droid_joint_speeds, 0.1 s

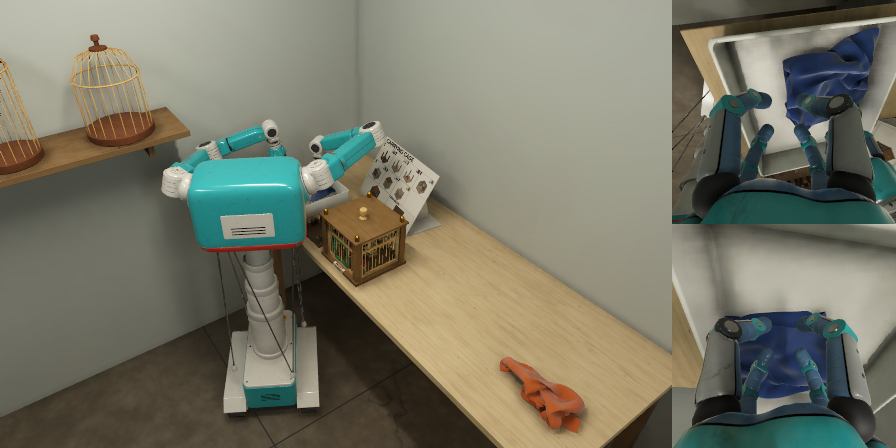R joints 89 72 -96 119 92 -68 -17, 404 -282 80, 0 0 -100, 16 99 0, 39, tips 0 -26 123, 26 0 124, 0 26 123, -26 0 123. L joints 86 6 -57 70 -108 93 54, 464 -102 151, 10 -15 -98, 92 -36 14, 38, tips 0 26 123, 26 0 123, 0 -26 123, -26 0 123. Torso joints 411. Base. Camera -1658 -256 1353, 81 -4 -59, -6 -100 -2

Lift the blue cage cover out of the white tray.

[-0.04, 0.03, -0.01, -0.03, 0.00, 0.02, -0.16, 0.68, 0.000, 0.000, 0.000, 0.000, 0.000, 0.000, 0.000, 0.000, 0.000, 0.000, 0.000, 0.000, 0.00, 0.00, 0.00, 0.00, 0.00, 0.00, 0.00, 0.70, 0.000, 0.000, 0.000, 0.000, 0.000, 0.000, 0.000, 0.000, 0.000, 0.000, 0.000, 0.000, 0.000, 0.000, 0.000, 0.00]
